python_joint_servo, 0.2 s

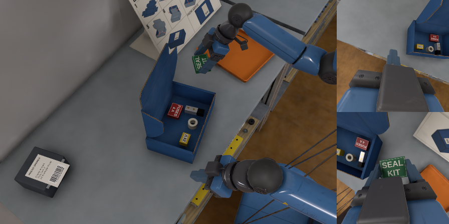R joints 10 3 105 19 -84 -40, 542 -221 913, 44 25 -86, 53 -85 2, 68. L joints -1 -29 135 1 -63 0, 408 208 962, 69 -3 -72, -2 -100 2, 0. Torso joints 740. Base. Camera 323 530 1818, 23 -48 -85, -92 -38 -4
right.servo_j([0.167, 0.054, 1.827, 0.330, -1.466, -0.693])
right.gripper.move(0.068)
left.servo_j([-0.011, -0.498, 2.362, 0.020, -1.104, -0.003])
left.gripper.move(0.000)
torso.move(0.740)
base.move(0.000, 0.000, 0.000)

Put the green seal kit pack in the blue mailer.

right.servo_j([0.009, 0.049, 1.851, 0.226, -1.432, -0.458])
right.gripper.move(0.063)
left.servo_j([-0.011, -0.498, 2.361, 0.021, -1.104, -0.004])
